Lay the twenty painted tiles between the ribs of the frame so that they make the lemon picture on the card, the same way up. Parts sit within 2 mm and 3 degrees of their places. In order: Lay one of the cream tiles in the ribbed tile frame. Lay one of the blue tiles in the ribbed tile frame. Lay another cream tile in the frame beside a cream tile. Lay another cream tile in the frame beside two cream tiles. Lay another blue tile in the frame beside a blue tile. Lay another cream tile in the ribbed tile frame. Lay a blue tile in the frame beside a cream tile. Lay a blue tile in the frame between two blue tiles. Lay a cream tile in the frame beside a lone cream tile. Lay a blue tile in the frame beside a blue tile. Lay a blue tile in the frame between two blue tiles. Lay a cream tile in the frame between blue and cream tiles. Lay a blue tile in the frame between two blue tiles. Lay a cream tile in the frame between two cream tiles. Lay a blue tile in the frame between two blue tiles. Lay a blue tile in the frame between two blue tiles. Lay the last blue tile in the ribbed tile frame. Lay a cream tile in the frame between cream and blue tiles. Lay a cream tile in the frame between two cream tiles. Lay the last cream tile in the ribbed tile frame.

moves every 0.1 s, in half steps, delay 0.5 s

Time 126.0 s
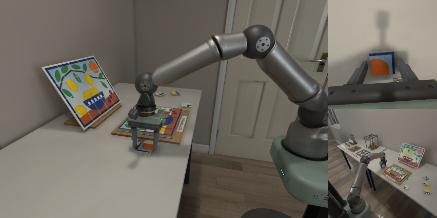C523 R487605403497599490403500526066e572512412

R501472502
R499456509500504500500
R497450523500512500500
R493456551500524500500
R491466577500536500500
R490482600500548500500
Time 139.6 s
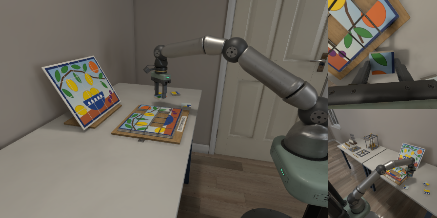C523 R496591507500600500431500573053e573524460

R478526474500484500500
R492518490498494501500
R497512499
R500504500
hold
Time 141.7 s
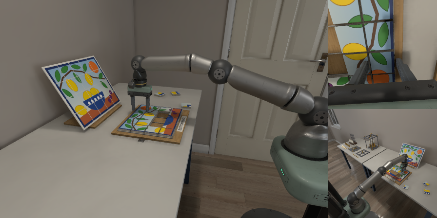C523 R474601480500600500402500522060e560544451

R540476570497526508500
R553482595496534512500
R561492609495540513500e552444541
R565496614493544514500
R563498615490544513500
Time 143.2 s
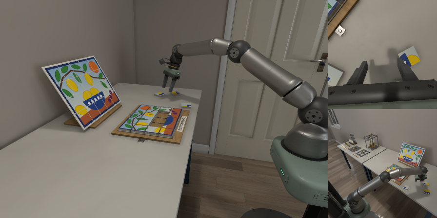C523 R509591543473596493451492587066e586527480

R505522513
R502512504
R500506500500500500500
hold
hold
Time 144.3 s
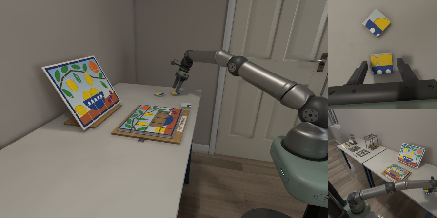C523 R521599567464593492477500597066e594545497

R501506502500500500474
hold
hold
R500500500
R500498500
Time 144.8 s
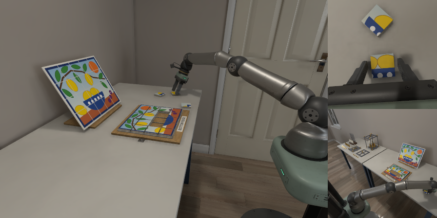C523 R521604566464593491477500597066e593545496

R500486500
R499472498
R498456490
R494448476500502500500
R488452451500506500500
R483466423500510500500
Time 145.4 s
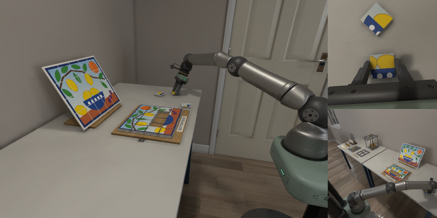C523 R521604566464593491477500597053e593546497

R478480396500512500500
R477492382500514500500e498396412
R475500376499516498500
R475502376499516498500
R475502376499514498500
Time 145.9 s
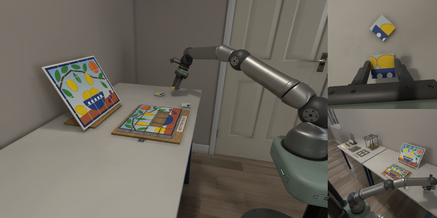C523 R519594561463593492479500598053e594534492

R475500376498514501500
R474500376498516501500
R475500376500516500500
R474500374499514498500
R474500376499514498500
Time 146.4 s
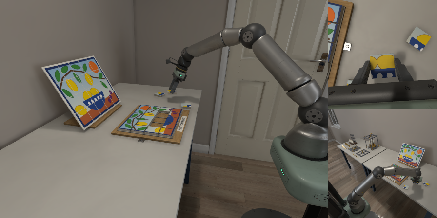C523 R513591529463593498493499600053e594508469

R473500377500516500500
R474502381500516500500
R477508393500512500500
R481516413500510500500
R486524441500508500500
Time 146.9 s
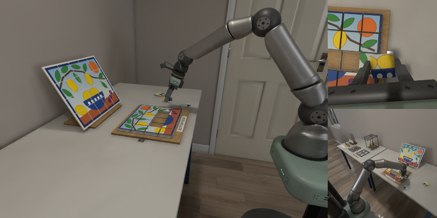C523 R505591495463593503507500600053e595497448

R492526466
R497520488
R498510496
R500504500
hold
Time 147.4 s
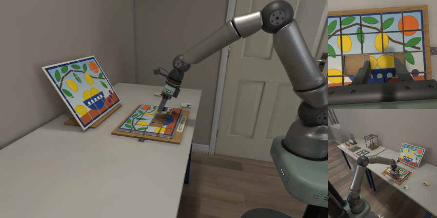C523 R499593465463593508520500598053e593494431

hold
hold
R501506502500502500500
R501512502
R500516500
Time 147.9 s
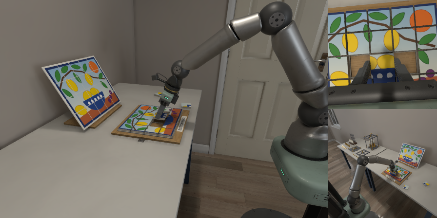C523 R498598460463593508522500598053e591495428

R500514500
R500512500
R500508500
hold
R500500500500500500510
R500500500500500500507
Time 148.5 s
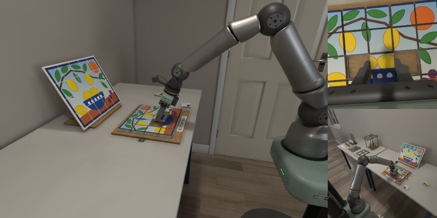C523 R498601460463593509522500597053e590496429

hold
hold
R499498498
R499490498
R501478502500500500506
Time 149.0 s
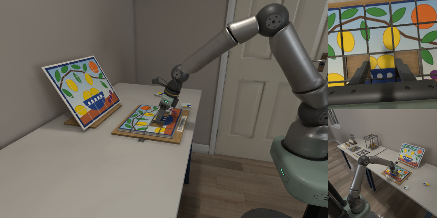C523 R498602460463593509522500597063e589496429

R506464510499500498500
R512456519498498496500
R528462540499496492500
R545474561498494486500e514492518
R558488582499494481500e507498527
R564498592498492479500
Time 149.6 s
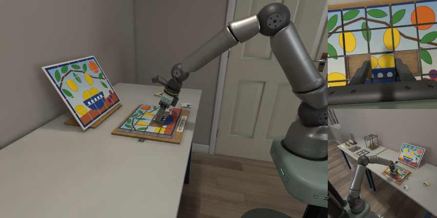C523 R498600460463593509522500597066e590495429

R570502601498492479500
R569502599498492479500
R569502597498490479500
R569504597496490480500
R562512587497492482500
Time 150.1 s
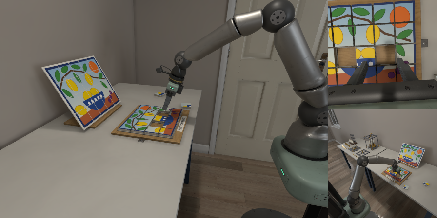C523 R507591473473596506518499598066e595493433

R550522572498494484500
R533530547498496490500
R520532526500498494500
R508522510
R502514504
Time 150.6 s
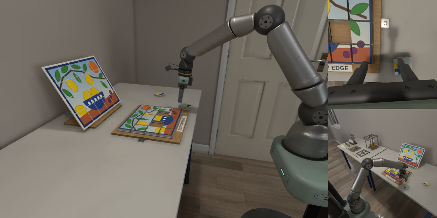C523 R526592501491600502509499600066e595496446

R500506500
hold
hold
hold
R500512500
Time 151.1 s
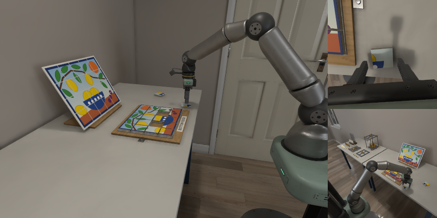C523 R535599512500600500506500600066e592501454

R500522500
R500524500
R499518498
R499512498
R500506500500500500474
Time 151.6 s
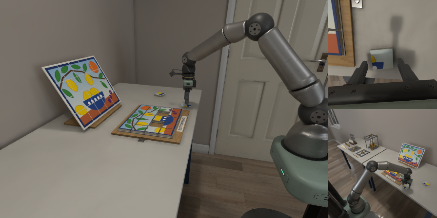C523 R535600512500600500506500600066e591501454

hold
hold
hold
R500498500
R500486500
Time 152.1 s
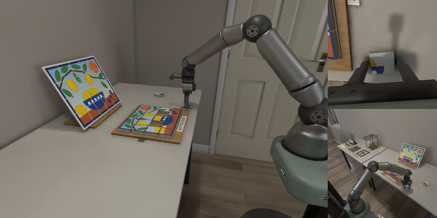C523 R535605512500600500506500600066e590503455

R499472498
R492458492
R484450483500502500500
R468452464500506500500
R452466442500508500500
R436482425500508500500
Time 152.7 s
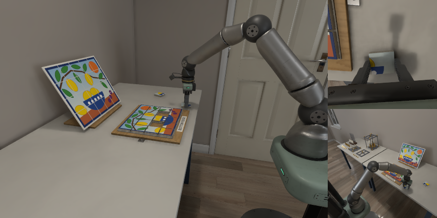C523 R535604512500600500506500600053e590502455

R427494413500510500500
R423502409500512500500
R424504410498510501500e463520457
R432508420498510501500e463522463
R444516432500508500500
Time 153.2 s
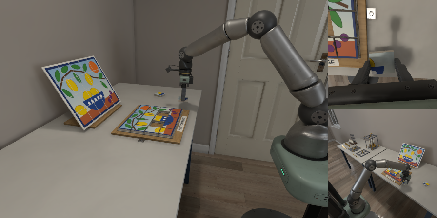C523 R528592504500600500510500600053e591499449

R464524456500506500500
R479526476
R492518490
R497512497
hold
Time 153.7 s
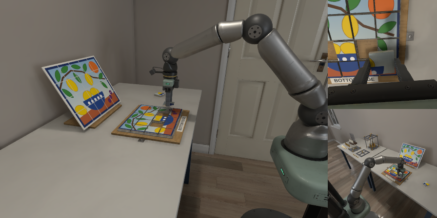C523 R508592481500600500519500598053e582504438

hold
hold
hold
hold
R502506499
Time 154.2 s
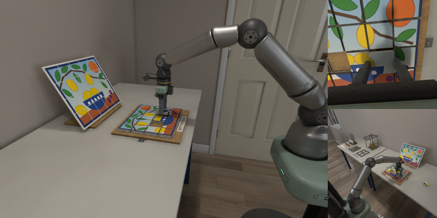C523 R502598474500600500522500598053e578507436

R503514501
R500514500
R500512500
hold
R500504500500500500510
R500500500500500500507
R500500500
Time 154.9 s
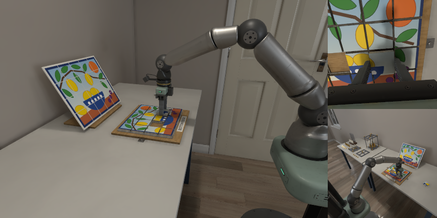C523 R503599474500600500522500598053e578507436

hold
R500498500
R500490500
R499480503500500500506
R498470512501502502500
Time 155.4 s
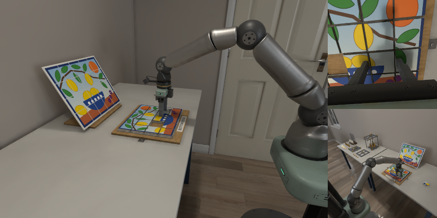C523 R503601474500600500522500598063e577508436

R500464526502504504500
R496466554505506507500
R492476584506510510500
R490488610507514512500
R488496626509516516500
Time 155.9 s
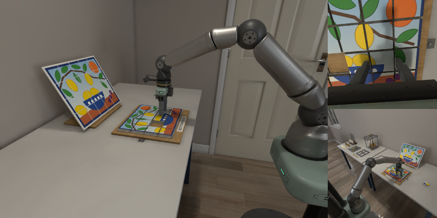C523 R502599474500600500522500598066e578507436

R486498634510516518500
R487498635510518518500
R488498637508518518500
R487500635508516518500
R490500636508516518500
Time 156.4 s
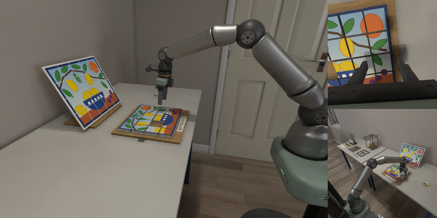C523 R501592492493600505530498595066e579508443

R487502631508516518500
R488510618506514519500
R491520597504512516500
R495526565504508509500
R496530536502504506500
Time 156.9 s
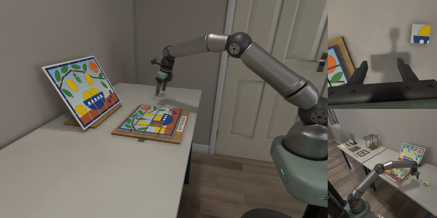C523 R497591530478597515545497589066e577520461

R495522515
R498516505501500502500
hold
hold
R500500500
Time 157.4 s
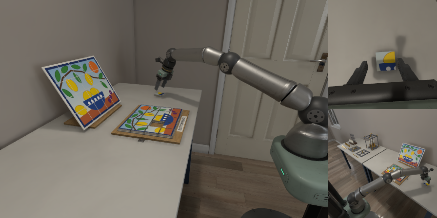C523 R495595558468592522556500583066e577541480

hold
R500502500
R500512500
R500524500
R500526500
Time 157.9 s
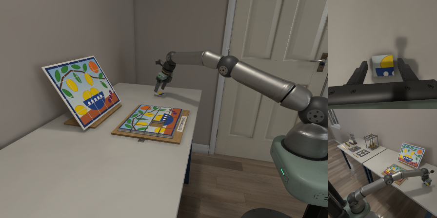C523 R495598560466591523556500583066e577543481

R500520500
R500512500
R500506500500500500474
hold
hold
hold
